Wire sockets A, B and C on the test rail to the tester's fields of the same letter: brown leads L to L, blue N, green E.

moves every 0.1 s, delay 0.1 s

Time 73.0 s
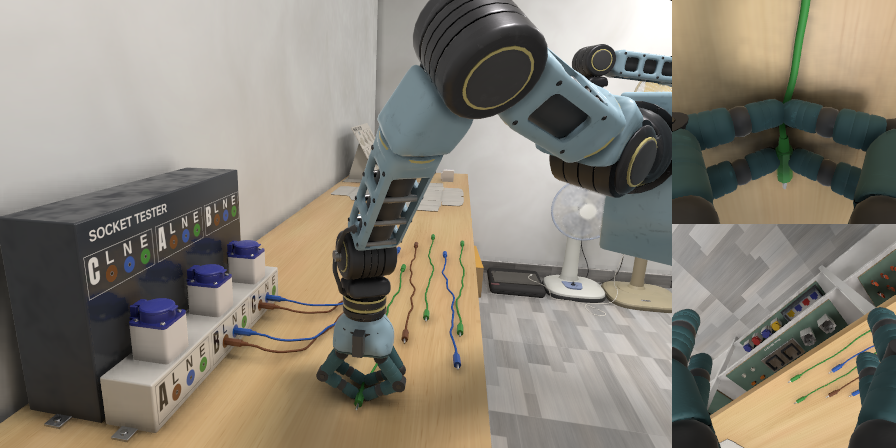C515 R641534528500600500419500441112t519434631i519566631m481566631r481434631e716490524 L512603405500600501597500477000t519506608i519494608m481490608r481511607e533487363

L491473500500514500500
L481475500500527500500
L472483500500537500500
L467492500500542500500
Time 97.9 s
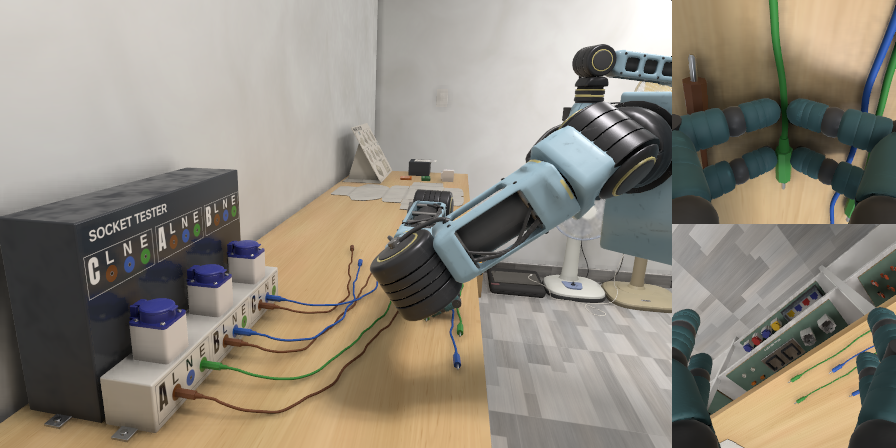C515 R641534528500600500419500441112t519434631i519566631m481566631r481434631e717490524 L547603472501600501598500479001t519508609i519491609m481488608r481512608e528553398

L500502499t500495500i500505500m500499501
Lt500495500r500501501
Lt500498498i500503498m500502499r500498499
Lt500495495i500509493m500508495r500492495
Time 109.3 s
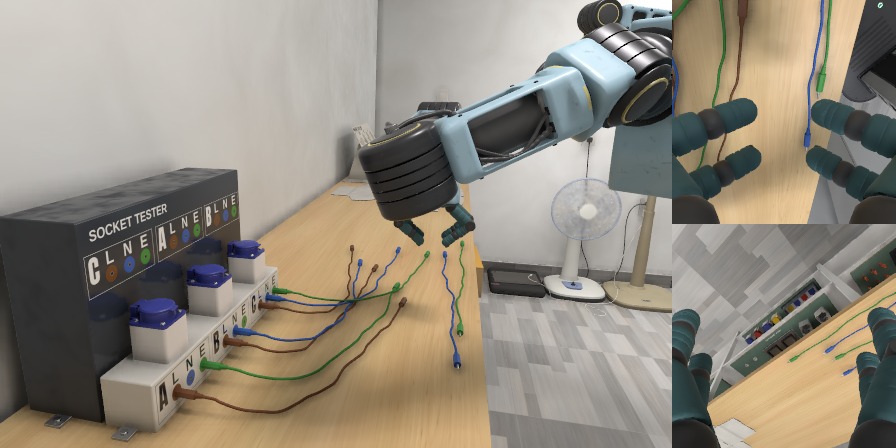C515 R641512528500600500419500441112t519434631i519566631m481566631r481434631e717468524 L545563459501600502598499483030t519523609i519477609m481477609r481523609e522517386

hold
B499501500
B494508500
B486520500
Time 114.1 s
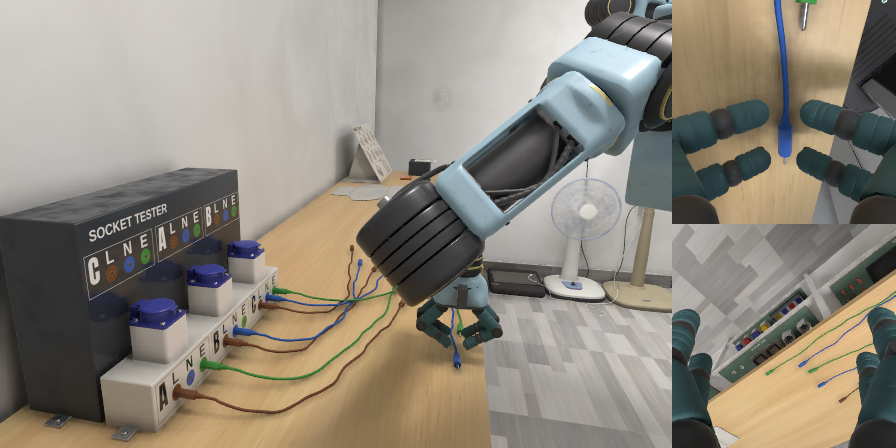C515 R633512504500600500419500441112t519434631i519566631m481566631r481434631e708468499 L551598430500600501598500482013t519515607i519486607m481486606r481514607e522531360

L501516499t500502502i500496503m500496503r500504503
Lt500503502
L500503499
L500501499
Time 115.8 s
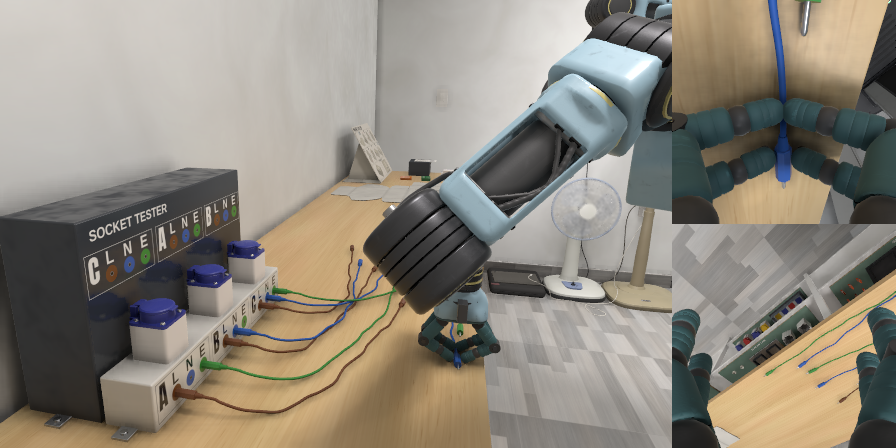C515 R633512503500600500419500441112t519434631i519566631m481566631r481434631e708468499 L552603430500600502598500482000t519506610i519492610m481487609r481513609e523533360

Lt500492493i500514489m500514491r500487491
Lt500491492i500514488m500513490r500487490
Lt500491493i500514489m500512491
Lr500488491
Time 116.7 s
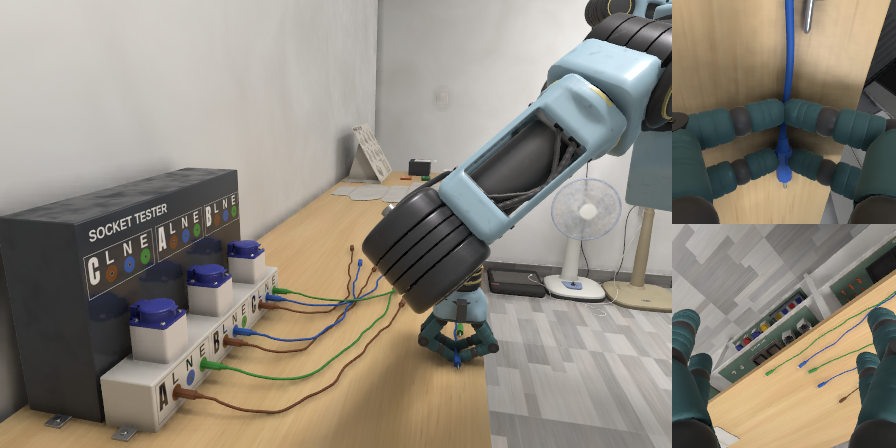C515 R633512504500600500419500441112t519434631i519566631m481566631r481434631e708468499 L551602430500600502598500482000t519506609i519493609m481490607r481510607e523533360

L460479481499518500500
L444484475499529500500
L434489471499537500500
L431492469499542500500
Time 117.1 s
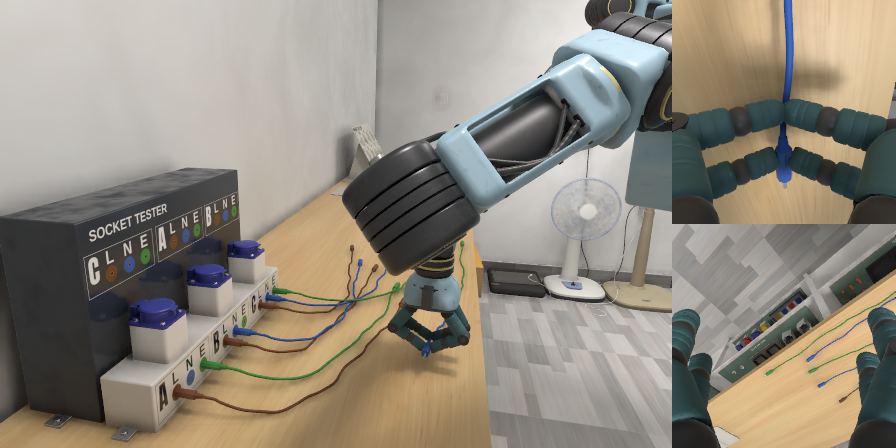C515 R633512504500600500419500441112t519434631i519566631m481566631r481434631e708468499 L536595424501600501591500458000t519506609i519493609m481490607r481510607e518521353

L432493470499544500500
L434493471499546501500
L435493471500546501500
L435493470500546501500
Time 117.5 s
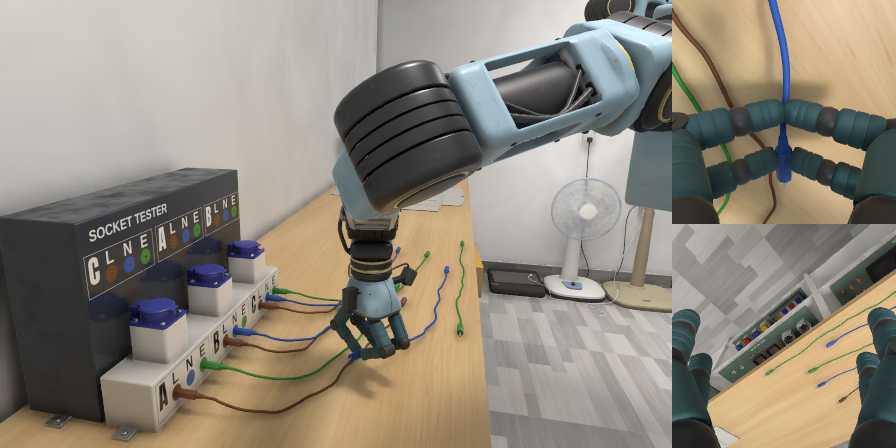C515 R633511503500600500419500441112t519434631i519566631m481566631r481434631e708468499 L512593413501600500557499418000t519506609i519493609m481490607r481510607e516505345

L434493470500546501500
L433495470499545501500
L433498470500543501500
L441508476500536501500
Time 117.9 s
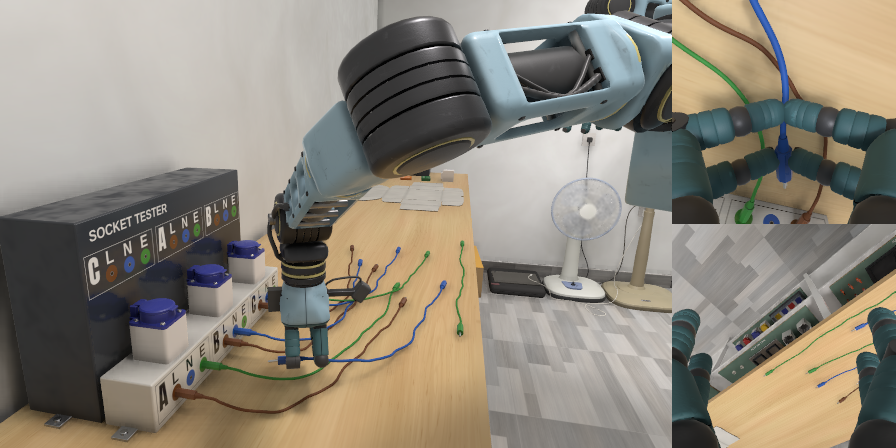C515 R633511503500600500419500441112t519434631i519566631m481566631r481434631e708468499 L488591403501600500506500400000t519506609i519493609m481490607r481510607e516498342

L452517483500528501500
L466520492499517501500
L476517498499509502500
L487511501
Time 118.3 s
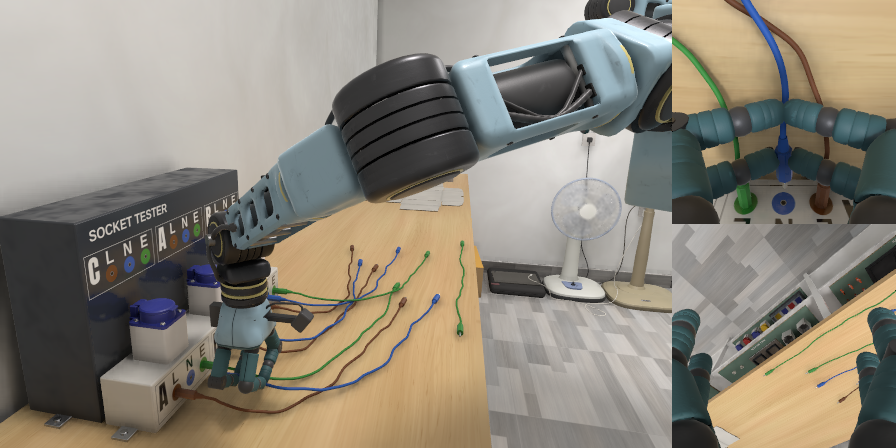C515 R633511503500600500419500441112t519434631i519566631m481566631r481434631e708468499 L471596397501600500475500403000t519506609i519493609m481490607r481510607e515504345

L495505502500502501500
hold
hold
L502500500500500501500
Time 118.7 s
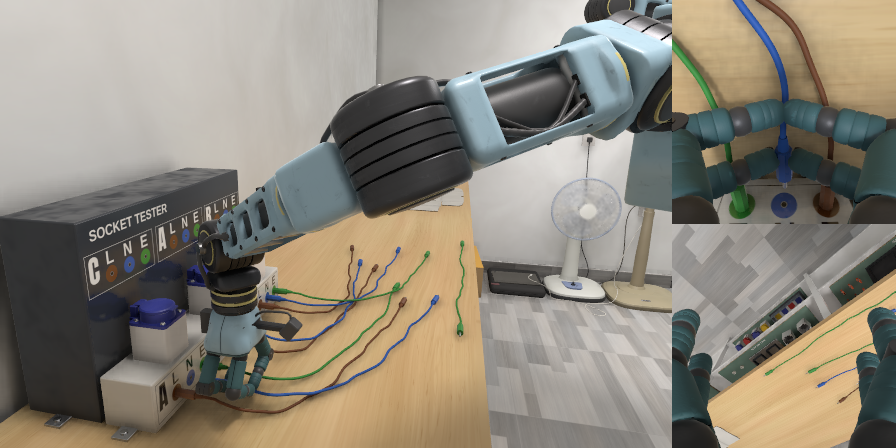C515 R633511503500600500419500441112t519434631i519566631m481566631r481434631e708468499 L469598398500600500473500404000t519506609i519493609m481490607r481510607e515508348

hold
hold
hold
L497498501500500499500
L492497502
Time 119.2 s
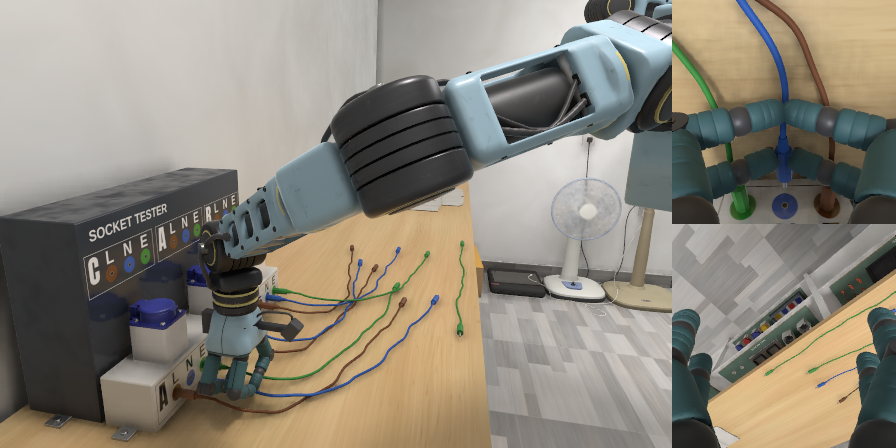C515 R633511503500600500419500441112t519434631i519566631m481566631r481434631e708468499 L469598398499600500473499404000t519506609i519493609m481490607r481510607e515507348

L489497504500500499500
L488497503500500499500
L491498503
L493499501
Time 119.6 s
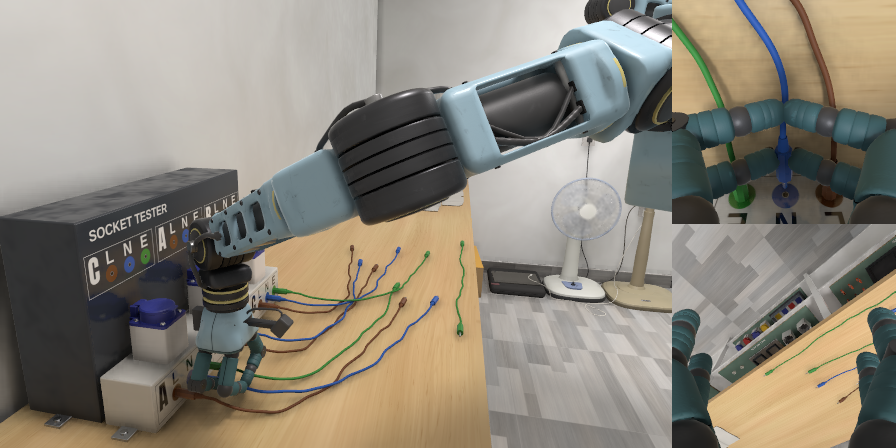C515 R633511503500600500419500441112t519434631i519566631m481566631r481434631e708468499 L465597399501600500473500404000t519506609i519493609m481490607r481510607e515510350

L495499501
L496499501
L496499501
L497499501
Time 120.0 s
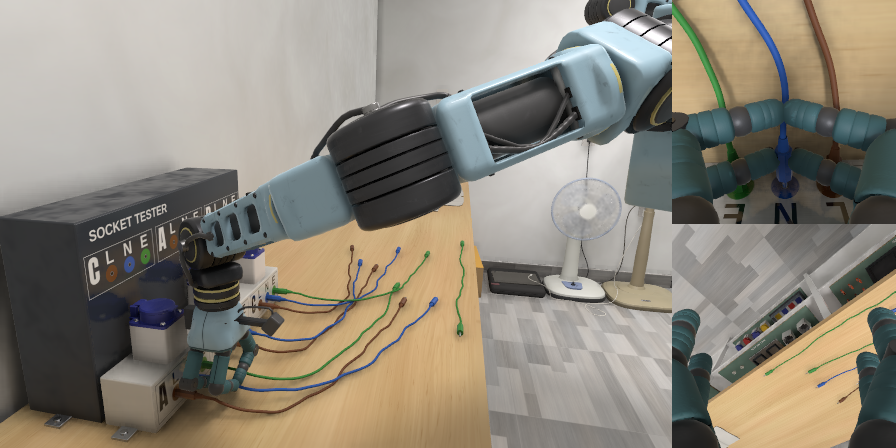C515 R633511503500600500419500441112t519434631i519566631m481566631r481434631e708468499 L463597399501600500473500404000t519506609i519493609m481490607r481510607e514512352

L497499501
hold
hold
hold
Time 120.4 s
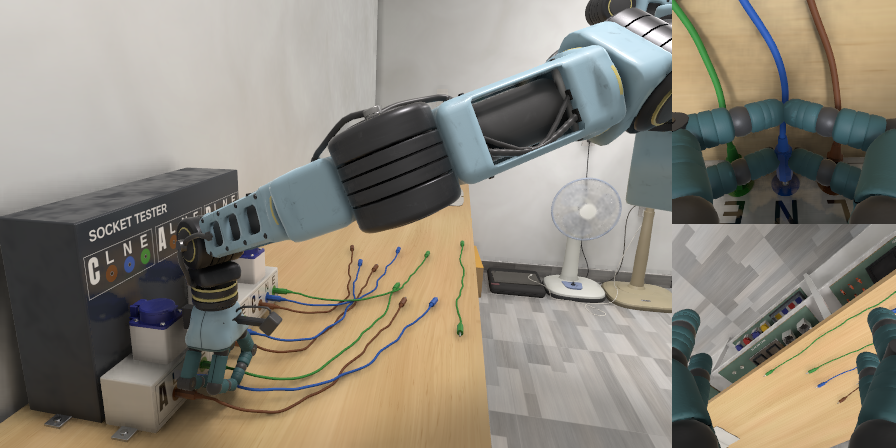C515 R633511503500600500419500441112t519434631i519566631m481566631r481434631e708468499 L462597400501600500473500404000t519506609i519493609m481490607r481510607e514512353

Lt500487488i500518482m500517485r500483485
Lt500485486i500521478m500520481r500480481
L498500500t500485485i500521477m500520480r500480480
L496500500
L494501501i500521477
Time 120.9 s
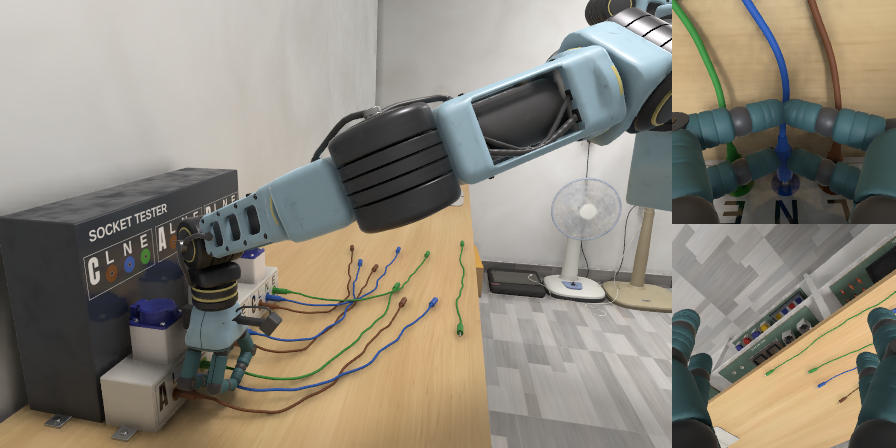C515 R633511503500600500419500441112t519434631i519566631m481566631r481434631e708468499 L462597400501600500473500404000t519506609i519494608m481490607r481510607e514512353

L493501501
L493501501
L492500502
L491500502
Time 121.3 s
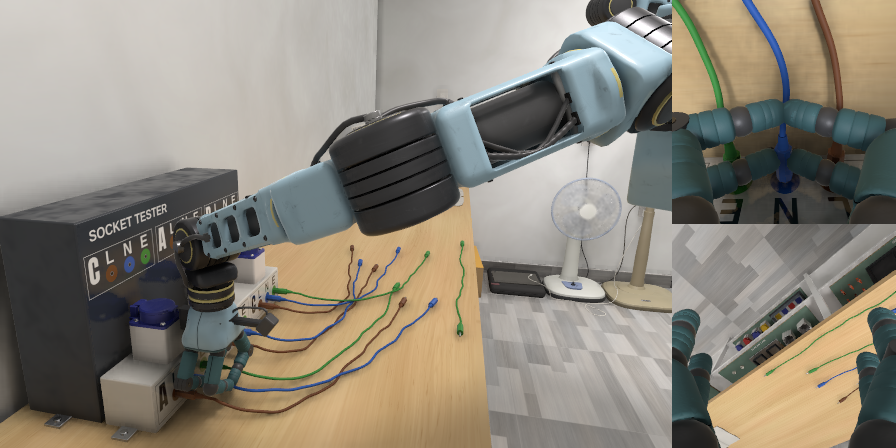C515 R633511503500600500419500441112t519434631i519566631m481566631r481434631e708468499 L461598400501600500473500404000t519506609i519494608m481490607r481510607e514513355

L491501502
L491501502
L493501501
hold
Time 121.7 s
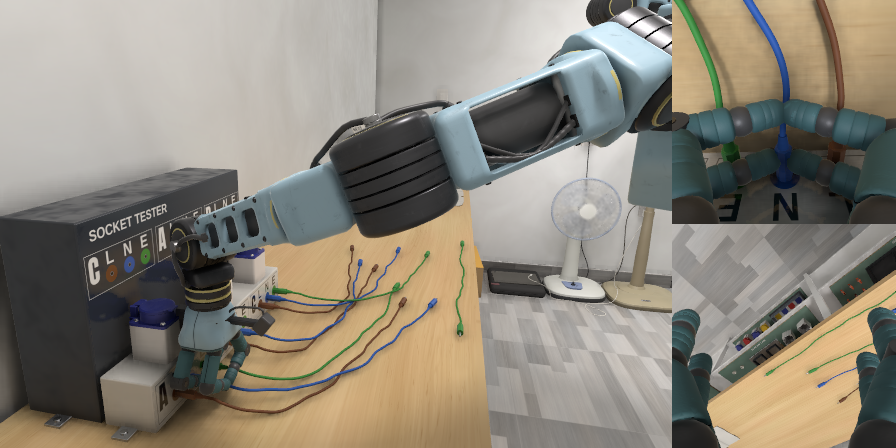C515 R633511503500600500419500441112t519434631i519566631m481566631r481434631e708468499 L460598400501600500473500404000t519506609i519494608m481490607r481510607e514514356

hold
L497501500
L501500500
L503500499
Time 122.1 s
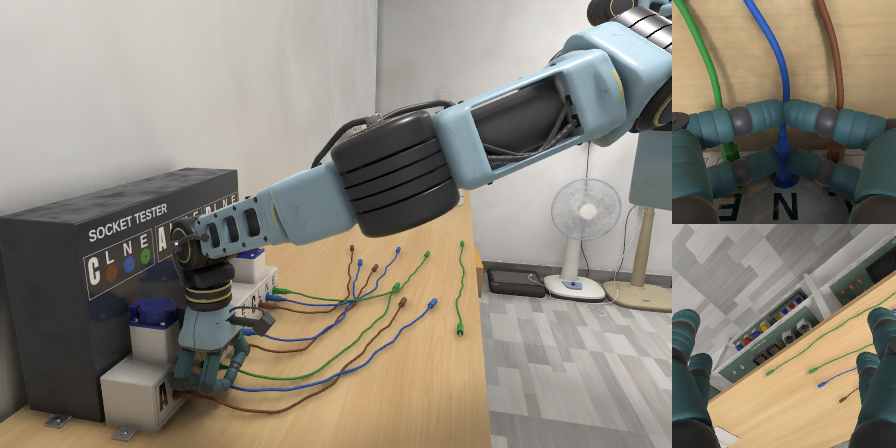C515 R634511503500600500419500441112t519434631i519566631m481566631r481434631e708468499 L460598400500600500473500404000t519506609i519494608m481490607r481510607e514514356

L504499499
L501500500
L499500501
L498501501
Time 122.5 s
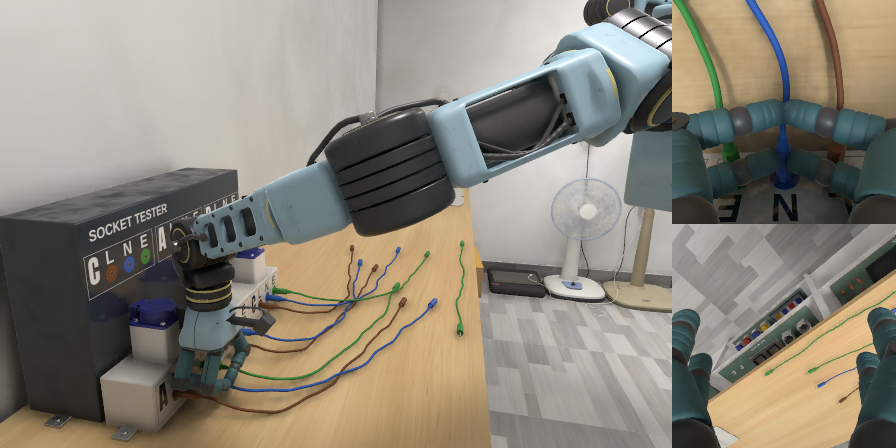C515 R633512503501600500419500441112t519434631i519566631m481566631r481434631e708468499 L460598400501600500473500404000t519506609i519494608m481490607r481510607e514513354

hold
hold
hold
hold
L500500500i500521478m500519481r500481481
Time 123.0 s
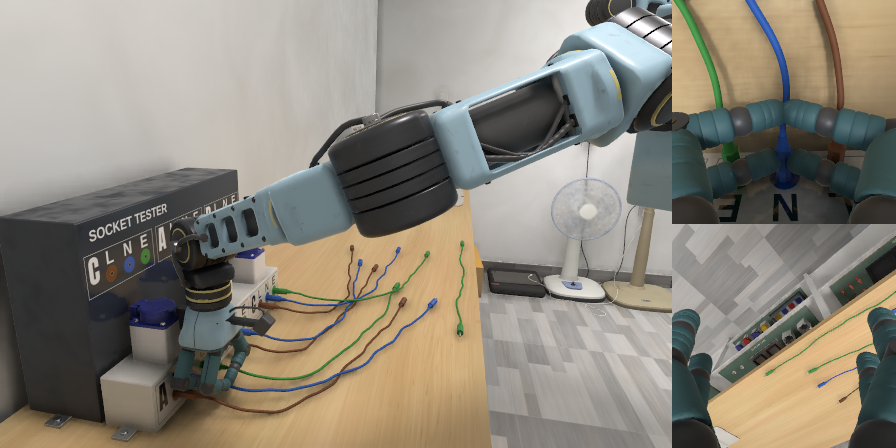C515 R633512503500600500419500441112t519434631i519566631m481566631r481434631e708468499 L460598400501600500473500404000t519506609i519494608m481490607r481510607e514514355

L502499499t500492491i500514486m500513488r500487488
L504490499t500506498i500498497m500499498r500501498
L508480498500499499500t500516501i500485501m500488502r500512502
L520471496500495500500t500517501i500481501m500486502r500514502
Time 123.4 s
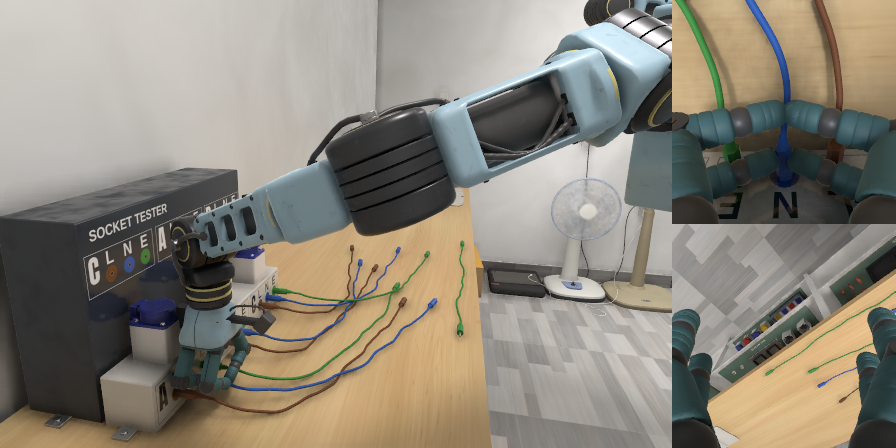C515 R632512504501600500419500441112t519434631i519566631m481566631r481434631e708468499 L460596400501600500473500404000t519508607i519494607m481490606r481510606e514513354

L534469496500490500500i500484502
L549475505500484500500t500505500m500493501r500507501
L560484518500479499500i500498500
L565493530500474498500
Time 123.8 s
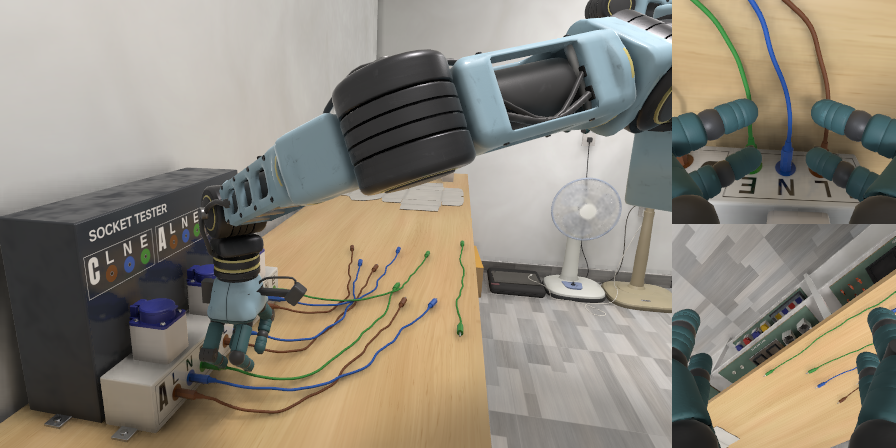C515 R633511503500600500419500441112t519434631i519566631m481566631r481434631e708468499 L472587401500600500486500401030t519523609i519477609m481477609r481523609e515503346

L565497537500471498500
L564499540500469498500m500501500r500499500
L564499541500467499500e497518513
L564499541501466499500
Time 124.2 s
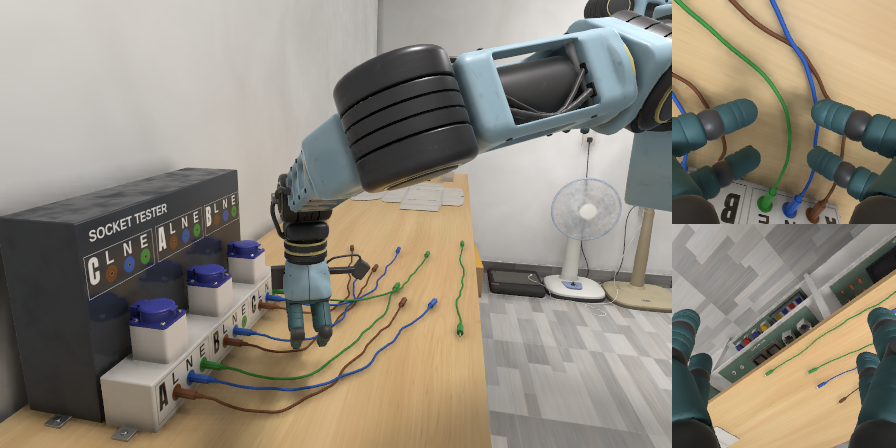C515 R633512504501600500419500441112t519434631i519566631m481566631r481434631e708468499 L494586413501600499521499402030t519523609i519477609m481477609r481523609e515502345

L563499541501466500500
L563499541501465499500
L563499541500465499500
L563499541500466499500
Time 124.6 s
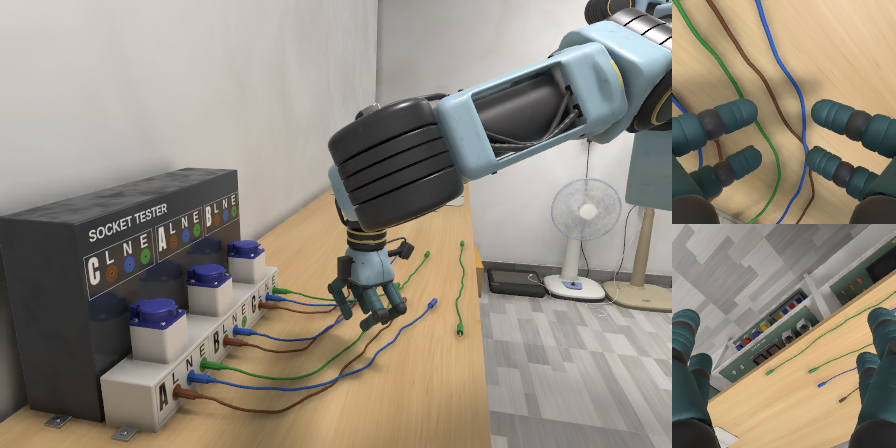C515 R633511503500600500419500441112t519434631i519566631m481566631r481434631e708468499 L517586428501600500559500419030t519523609i519477609m481477609r481523609e515512352

L563499541500467500500
L562499541501469500500
L561499540501471500500
L557498537501475500500e519532548
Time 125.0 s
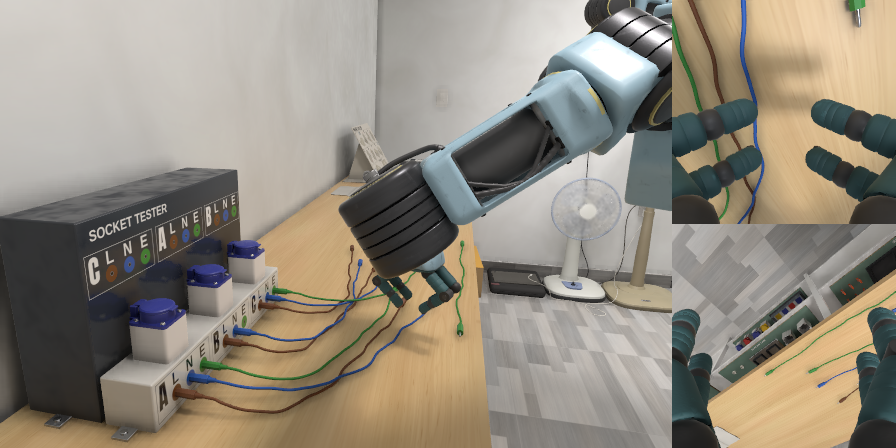C515 R633512504500600500419500441112t519434631i519566631m481566631r481434631e708468499 L538586443501600501586499448030t519523609i519477609m481477609r481523609e518527366

L551498533501479500500e520525545
L542499527501484500500e518519537
L532499520501489500500
L519499511
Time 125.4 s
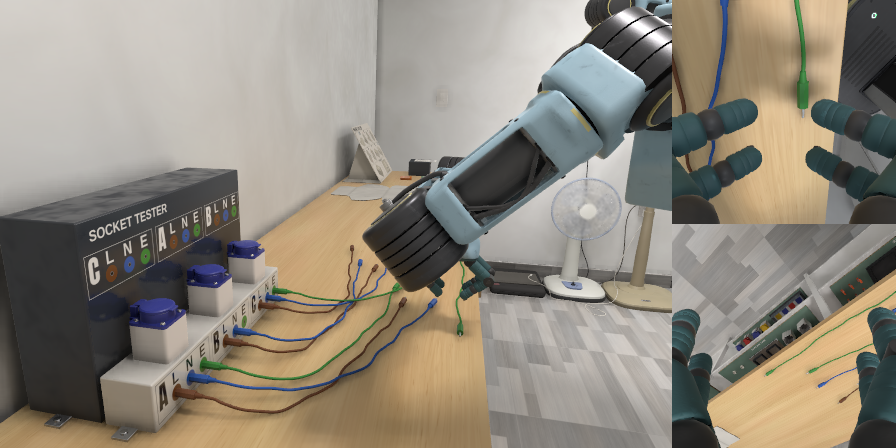C515 R633512504500600500419500441112t519434631i519566631m481566631r481434631e708468499 L556585454501600501596500471030t519523609i519477609m481477609r481523609e524537382

L509499505
L503500500500499499500
hold
hold
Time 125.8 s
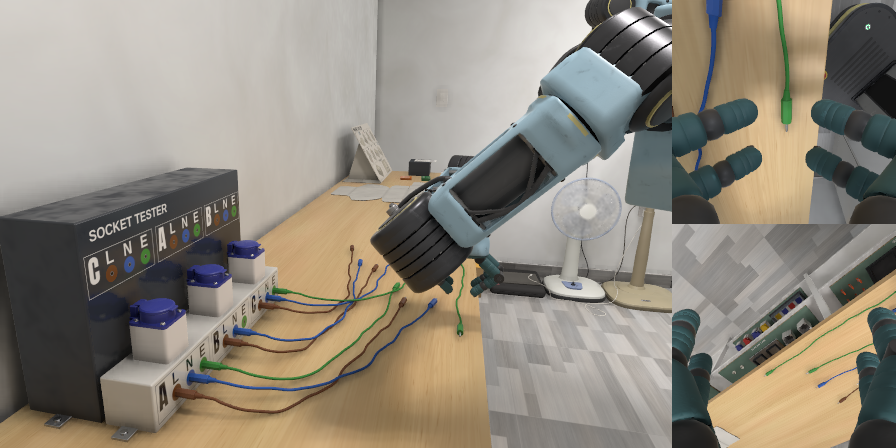C515 R633512504500600500419500441112t519434631i519566631m481566631r481434631e708468499 L559585457501600501597500474030t519523609i519477609m481477609r481523609e527539387

hold
hold
L500510500t500495500i500505500m500505500r500495500
L501520500
L502529500501500501500
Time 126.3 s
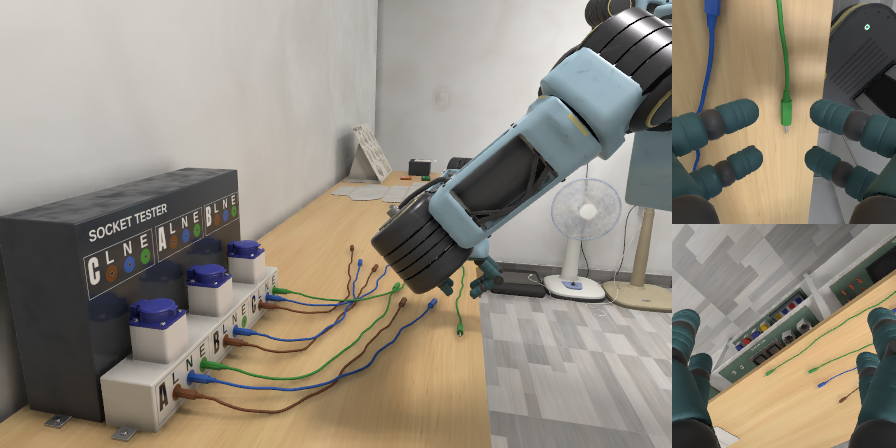C515 R633512504500600500419500441112t519434631i519566631m481566631r481434631e708468499 L559587457501600501597499474026t519521609i519479609m481479609r481521609e527539387

L502532500t500498499i500503499m500503499r500497499
L502532500t500493496i500510494m500510494r500490494
L501528500t500498499i500504498m500504498r500496498
L500522499t500494497i500509495m500509495r500491495
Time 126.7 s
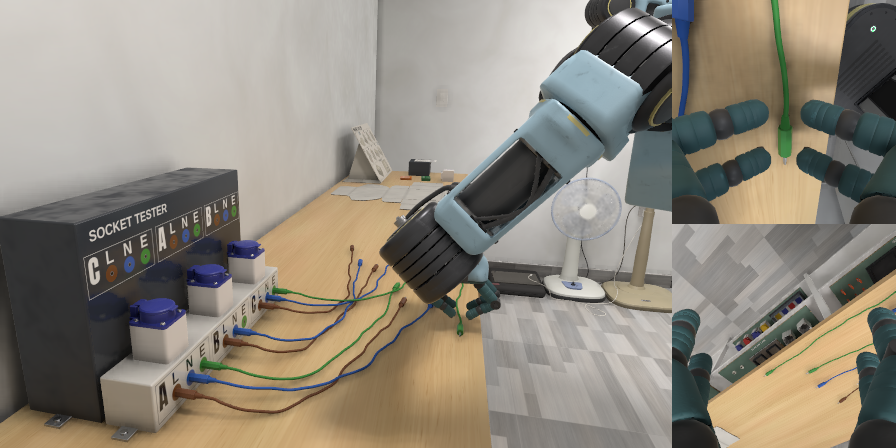C515 R633512504500600500419500441112t519434631i519566631m481566631r481434631e708468499 L560598457500600501597500474014t519515607i519486606m481486606r481514606e530542386

L500516499t500502503i500497504m500496504r500504504
L500509499
L500504499i500495504
Lr500504503
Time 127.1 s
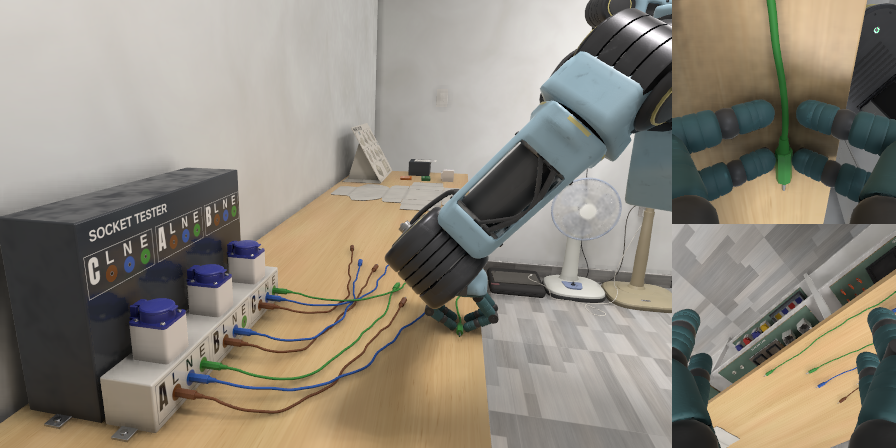C515 R633512504500600500419500441112t519434631i519566631m481566631r481434631e708468499 L560603457500600502597500474013t519515608i519486608m481486607r481514607e531543385

Lt500502501i500497501m500497502r500504503
Lm500496502
Lt500496501i500504501m500503502r500498502
Li500504501r500497502
hold
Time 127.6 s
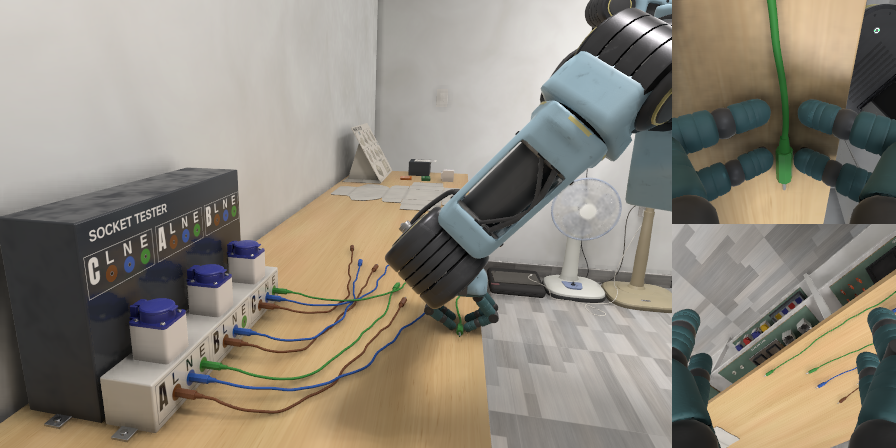C515 R633512504500600500419500441112t519434631i519566631m481566631r481434631e708468499 L560603457500600502597500474015t519515608i519485608m481485608r481514608e531543385

Lt500495500i500505500m500504501r500496501
Lt500495500i500505500m500499501r500501501
L500502499t500495500i500505500
Lt500495500i500505500
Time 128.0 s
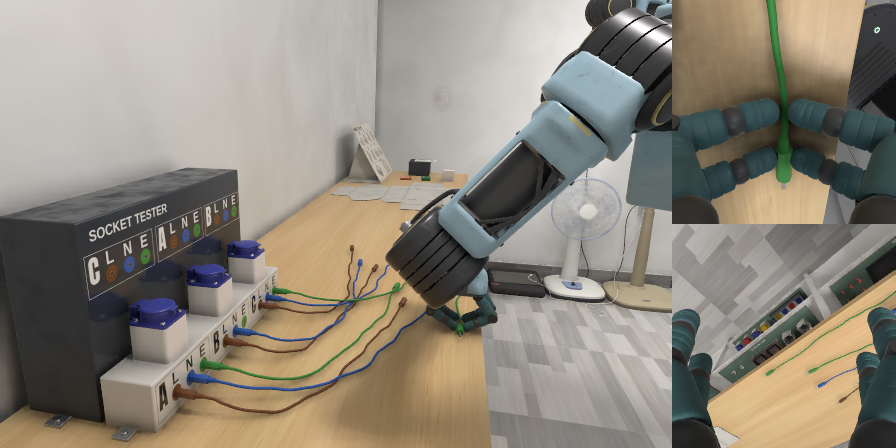C515 R633512504500600500419500441112t519434631i519566631m481566631r481434631e708468499 L560603457500600502597500474002t519509609i519490609m481488609r481512608e531543385

Lt500495500i500505500
Lt500495500
Lt500498498i500504497m500503498r500497498
Lt500495495i500509493m500509495r500491495
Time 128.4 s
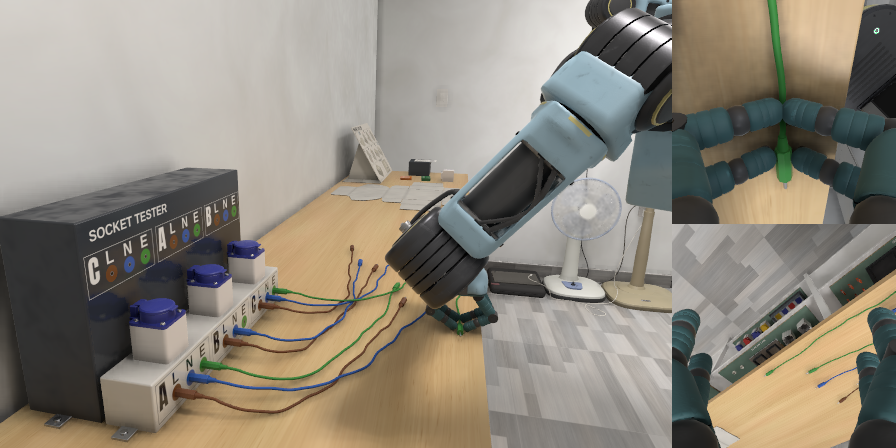C515 R633512503500600500419500441112t519434631i519566631m481566631r481434631e708468499 L560603457500600502597500474000t519506610i519492610m481487609r481513609e531543385

Lt500491492i500514488m500514490r500486490
Lt500491492i500515488m500514490r500487490
L500501498t500491493i500514489m500513491
Lr500488491
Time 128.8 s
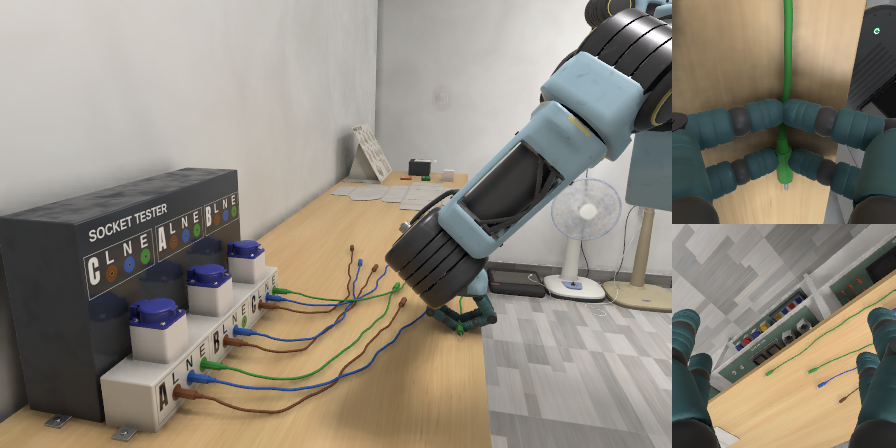C515 R633512504500600500419500441112t519434631i519566631m481566631r481434631e708468499 L560603457500600502597500474000t519505609i519493609m481489607r481510607e531543385

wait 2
L496491498
L490482496500502500500
L475477494500509500500
L461478490500517500500
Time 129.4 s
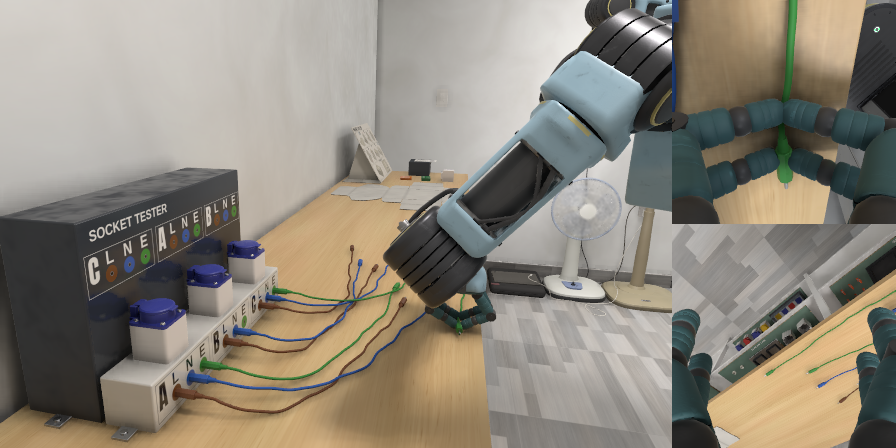C515 R633512504500600500419500441112t519434631i519566631m481566631r481434631e708468499 L559601457500600502597500474000t519505608i519493609m481490608r481510607e530542385

L445483486499527500500
L435488485499535500500
L432492484499540500500
L433493484500543501500
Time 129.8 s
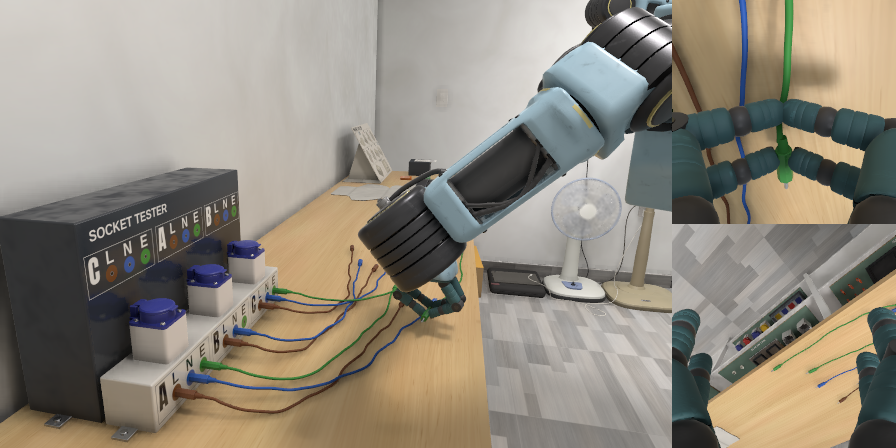C515 R633512504500600500419500441112t519434631i519566631m481566631r481434631e708468499 L542594453501600501585500448000t519505608i519493609m481490608r481511607e522534378

L435493484500544501500
L437493485499544501500
L437493485499544501500
L436494485500544501500
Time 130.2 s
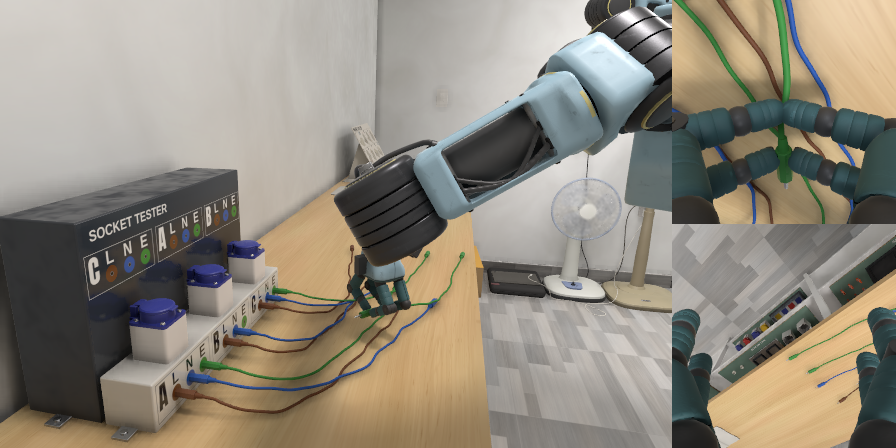C515 R633512503500600500419500441112t519434631i519566631m481566631r481434631e708468499 L518592448501600501547500412000t519505608i519493609m481490608r481511607e516525372

L434495484500543501500
L434498485500540501500
L443508488500534501500
L455518493500526502500
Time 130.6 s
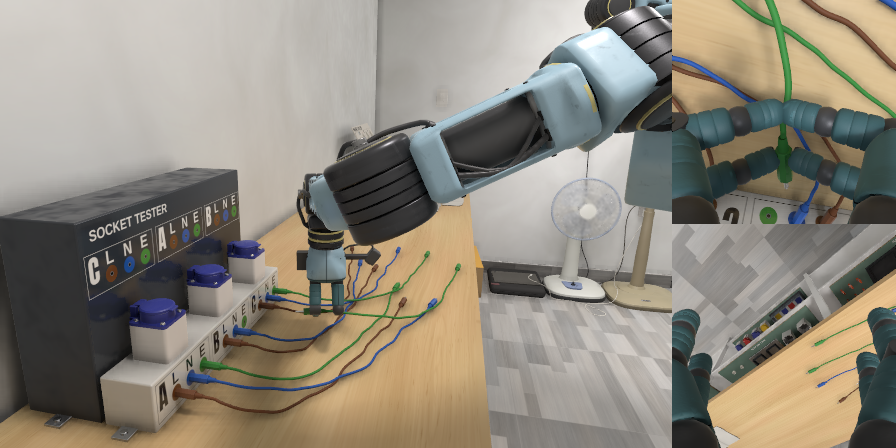C515 R633511503500600500419500441112t519434631i519566631m481566631r481434631e708468499 L495591443501600500498500400000t519505608i519493609m481490608r481511607e513519370

L468520498500517502500
L478517502
L488510502
L496504501500501501500
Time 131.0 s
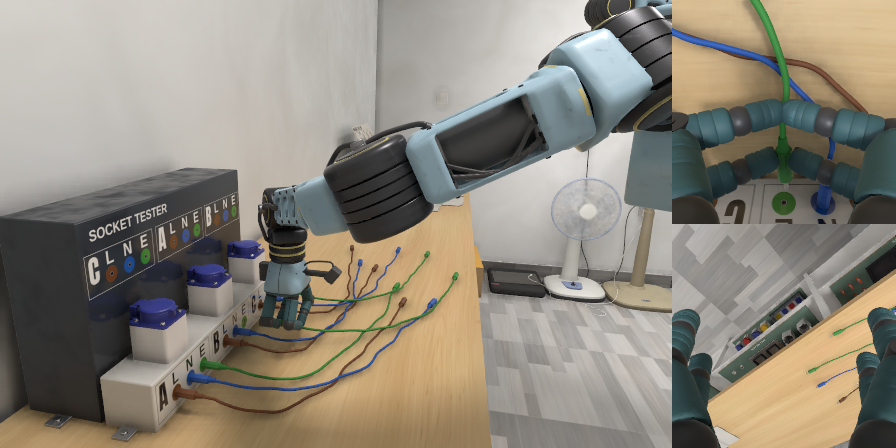C515 R633511503500600500419500441112t519434631i519566631m481566631r481434631e708468499 L481597441500600500473500404000t519505608i519493609m481490608r481511607e513521375

hold
hold
hold
hold
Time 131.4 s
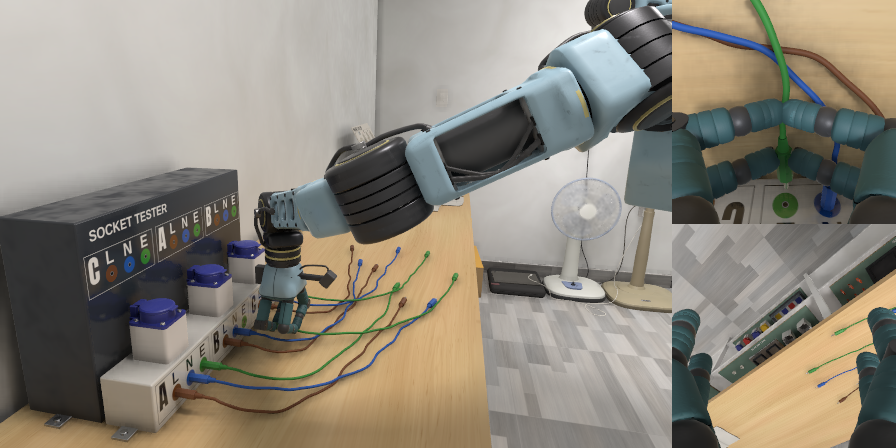C515 R633511503500600500419500441112t519434631i519566631m481566631r481434631e708468499 L480598442499600500473500404000t519505608i519493609m481490608r481511607e514521376

hold
L501500500
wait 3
L497498501500501499500
L493498502
L489497502500501499500
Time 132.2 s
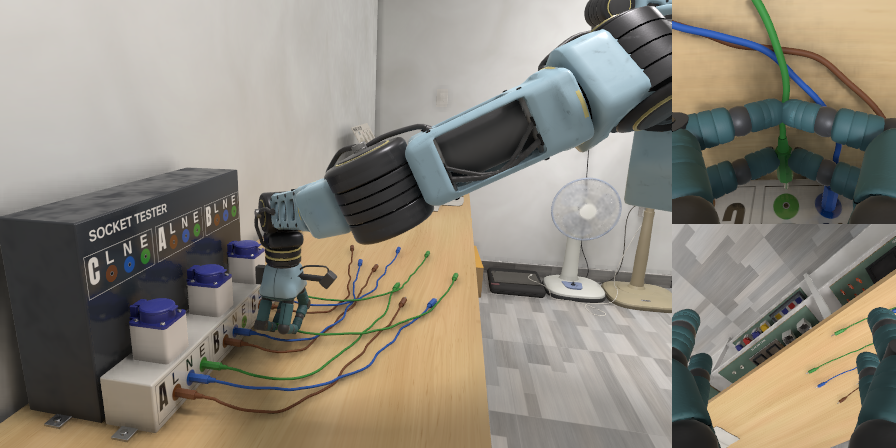C515 R633512503500600500419500441112t519434631i519566631m481566631r481434631e708468499 L480598442500600500472500404000t519505608i519493609m481490608r481511607e514521377

L489498502
L490498501500501500500
L493499501
L495499501
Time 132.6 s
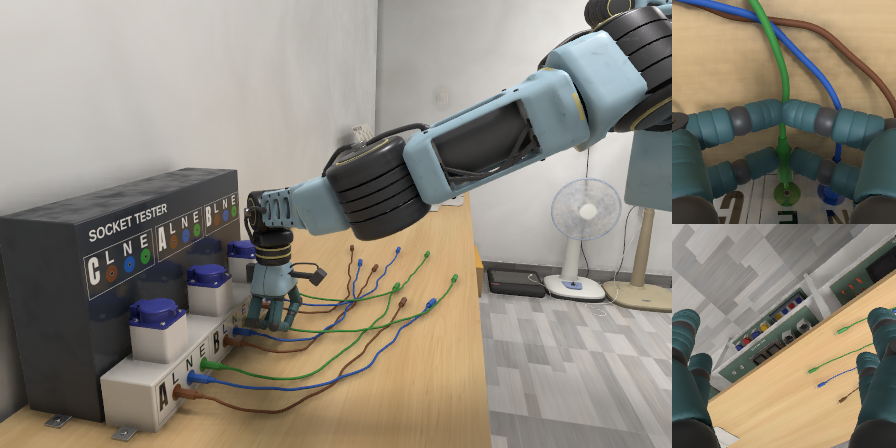C515 R633512504500600500419500441112t519434631i519566631m481566631r481434631e708468499 L476597443501600500471500404000t519505608i519493609m481490608r481511607e514521380

L495500501
L496499501
L496499500
hold
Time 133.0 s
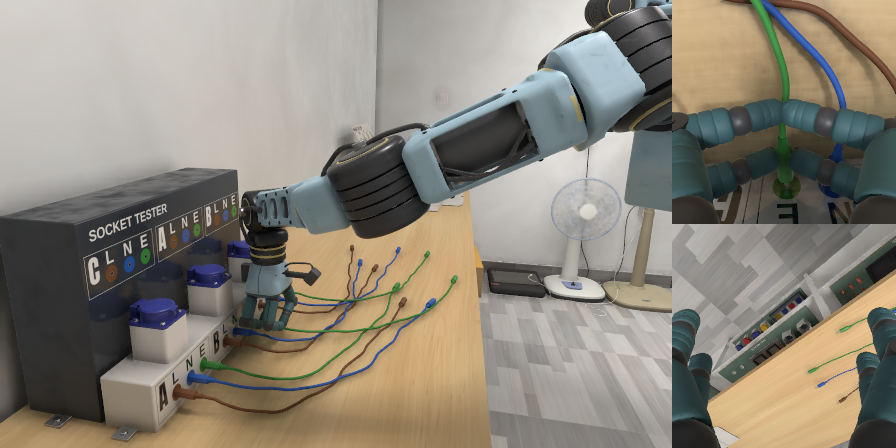C515 R633512503500600500419500441112t519434631i519566631m481566631r481434631e708468499 L474598444501600500471500404000t519505608i519493609m481490608r481511607e514521382

hold
hold
L498500500t500490492i500516486m500515489r500485489
Lt500486487i500521478m500520481r500480481
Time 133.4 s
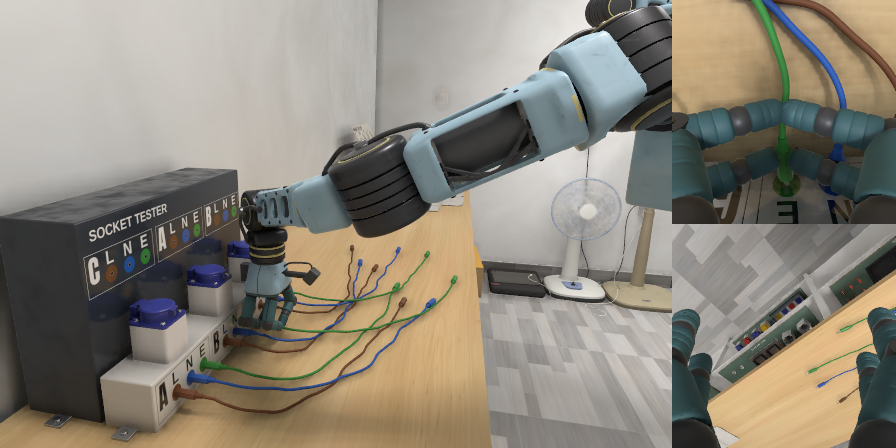C515 R633512503500600500419500441112t519434631i519566631m481566631r481434631e708468499 L473597444501600500471500404000t519505608i519493609m481490608r481511607e514521382

L497500500t500486486i500522477m500520480r500479480
L496500500m500520479
L494501501i500521476
L494501501
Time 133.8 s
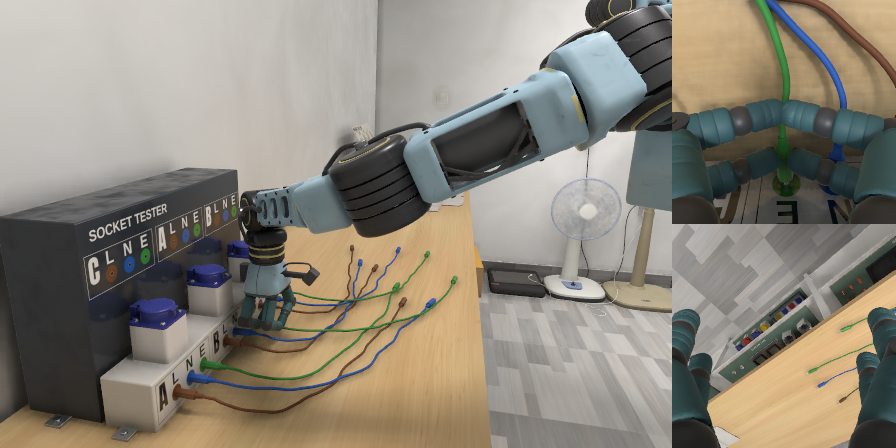C515 R633512503500600500419500441112t519434631i519566631m481566631r481434631e708468499 L473598444500600500471500404000t519505608i519494609m481490608r481510607e514521383

L493500501
L492501501
L491501502
L490501502
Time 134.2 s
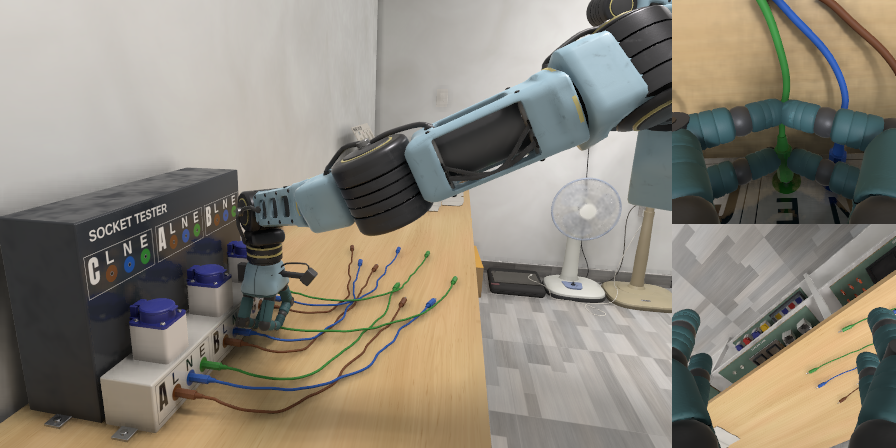C515 R634511503500600500419500441112t519434631i519566631m481566631r481434631e708468499 L472598444500600500471500404000t519505608i519494609m481490608r481510607e514522385

hold
L490501501i500521477m500520481
hold
hold
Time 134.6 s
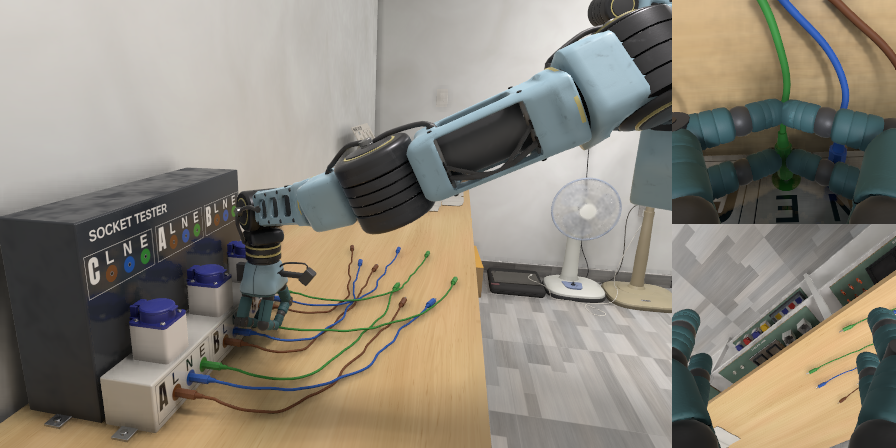C515 R634511503500600500419500441112t519434631i519566631m481566631r481434631e708468499 L471598444500600500471500404000t519505608i519494609m481491607r481509607e515521386

L497502501
L501502500
L503501499m500519481
L504501499
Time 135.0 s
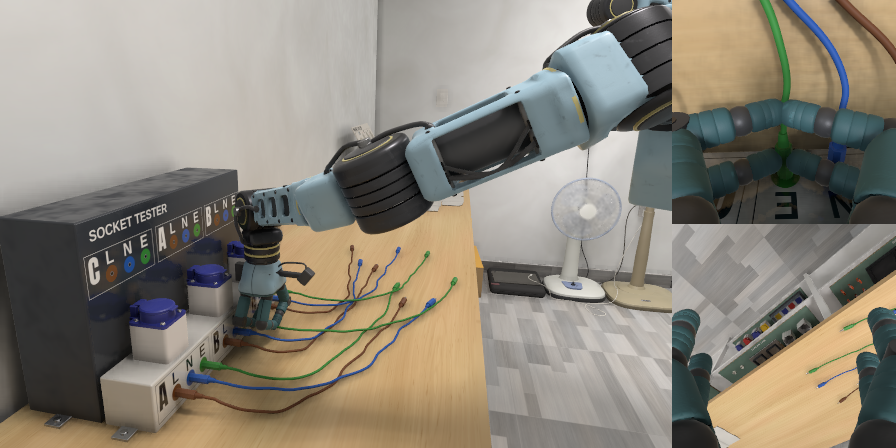C515 R633512503500600500419500441112t519434631i519566631m481566631r481434631e708468499 L471598444500600500471500404000t519505608i519494609m481491607r481509607e514521385

L502501499
L499502500
hold
hold
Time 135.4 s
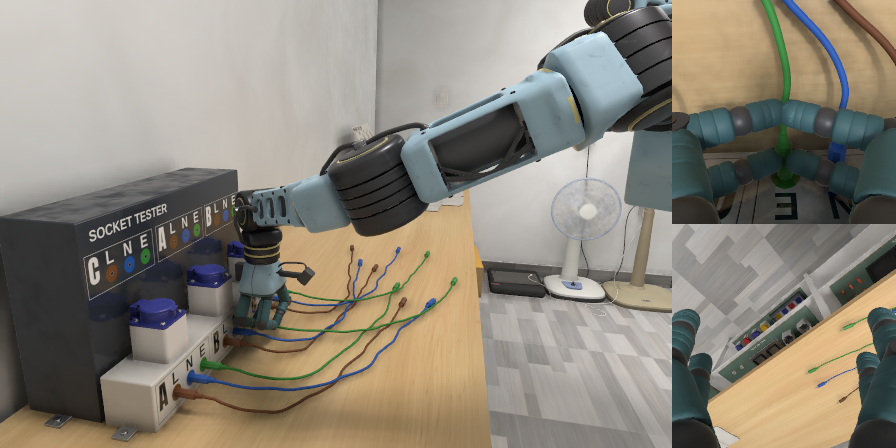C515 R633512503500600500419500441112t519434631i519566631m481566631r481434631e708468499 L471598444500600500471500404000t519505608i519494609m481491607r481509607e514521384

hold
L499502500
hold
Lr500481482
L500502500t500493492i500514485m500513488r500487488
L502500499t500507499i500498496m500499498r500501498
